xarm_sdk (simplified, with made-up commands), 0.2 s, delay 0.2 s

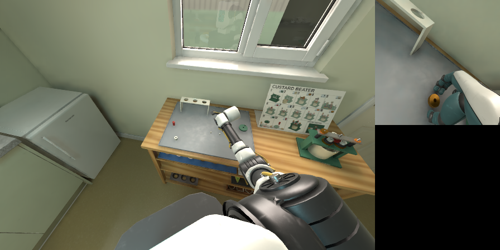R 502 -524 878, 0 0 -100, 78 -63 0, 42, tips 15 18 124, 23 75 125, 6 76 125, -10 40 66, -22 40 59. Base. Head -25 48. Camera 64 -39 1542, 60 -28 -74, -42 -91 0
arm.set_servo_cartesian([501.8, -523.8, 878.5, 180.0, 0.2, 50.8])
arm.set_gripper_position(375)
arm.move_thumb(15.0, 18.1, 124.2)
arm.move_index(23.4, 75.2, 125.1)
arm.move_middle(5.9, 75.7, 125.3)
arm.move_ring(-9.8, 40.4, 65.8)
arm.move_little(-21.5, 39.5, 59.1)
base.move(0.0, 0.0, 0.0)
head.move(-25.1, 47.9)

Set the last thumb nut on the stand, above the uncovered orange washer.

arm.set_servo_cartesian([501.9, -523.9, 875.8, 179.9, 0.2, 50.8])
arm.set_gripper_position(299)
arm.move_thumb(15.0, 23.1, 124.2)
arm.move_index(23.4, 71.2, 125.1)
arm.move_middle(5.9, 70.7, 125.3)
arm.move_ring(-9.8, 40.4, 65.2)
arm.move_little(-21.3, 39.5, 58.5)
base.move(0.1, 0.1, 0.0)
